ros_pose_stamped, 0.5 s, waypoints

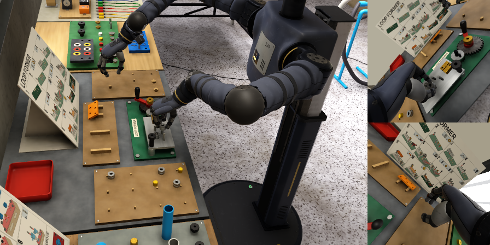R 622 -237 112, 0 0 -100, 99 16 0, 32, tips 15 24 124, 24 70 125, 7 71 125, -10 40 66, -21 39 60. L 473 72 74, 0 1 -100, -95 32 0, 9, tips 16 -30 124, 15 -61 126, 7 -45 62, -10 -43 56, -22 -42 51. Base. Camera 685 1109 890, -21 -77 -60, -97 21 8
right_pose: {position: {x: 0.6215, y: -0.2369, z: 0.1118}, orientation: {x: 0.647, y: 0.763, z: -0.001, w: 0.000}}
right_gripper: {position: 0.0320}
right_thumb: {thumb_x: 0.0147, thumb_y: 0.0235, thumb_z: 0.1242}
right_index: {index_x: 0.0237, index_y: 0.0704, index_z: 0.1255}
right_middle: {middle_x: 0.0066, middle_y: 0.0706, middle_z: 0.1251}
right_ring: {ring_x: -0.0098, ring_y: 0.0401, ring_z: 0.0659}
right_little: {little_x: -0.0214, little_y: 0.0390, little_z: 0.0595}
left_pose: {position: {x: 0.4730, y: 0.0723, z: 0.0738}, orientation: {x: -0.584, y: 0.811, z: 0.003, w: 0.000}}
left_gripper: {position: 0.0085}
left_thumb: {thumb_x: 0.0159, thumb_y: -0.0296, thumb_z: 0.1243}
left_index: {index_x: 0.0152, index_y: -0.0614, index_z: 0.1262}
left_middle: {middle_x: 0.0068, middle_y: -0.0449, middle_z: 0.0623}
left_ring: {ring_x: -0.0098, ring_y: -0.0431, ring_z: 0.0556}
left_little: {little_x: -0.0218, little_y: -0.0421, little_z: 0.0508}
base: {forward: 0.0000, left: 0.0000, turn_left: 0.000}

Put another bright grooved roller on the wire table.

right_pose: {position: {x: 0.6215, y: -0.2368, z: 0.1118}, orientation: {x: 0.647, y: 0.763, z: -0.001, w: 0.000}}
right_gripper: {position: 0.0322}
right_thumb: {thumb_x: 0.0146, thumb_y: 0.0236, thumb_z: 0.1242}
right_index: {index_x: 0.0245, index_y: 0.0712, index_z: 0.1251}
right_middle: {middle_x: 0.0066, middle_y: 0.0716, middle_z: 0.1257}
right_ring: {ring_x: -0.0099, ring_y: 0.0401, ring_z: 0.0660}
right_little: {little_x: -0.0207, little_y: 0.0392, little_z: 0.0588}
left_pose: {position: {x: 0.4726, y: 0.0721, z: 0.0595}, orientation: {x: -0.585, y: 0.811, z: 0.003, w: 0.001}}
left_gripper: {position: 0.0000}
left_thumb: {thumb_x: 0.0170, thumb_y: -0.0384, thumb_z: 0.1222}
left_index: {index_x: 0.0161, index_y: -0.0520, index_z: 0.1236}
left_middle: {middle_x: 0.0067, middle_y: -0.0450, middle_z: 0.0624}
left_ring: {ring_x: -0.0099, ring_y: -0.0433, ring_z: 0.0552}
left_little: {little_x: -0.0215, little_y: -0.0421, little_z: 0.0508}
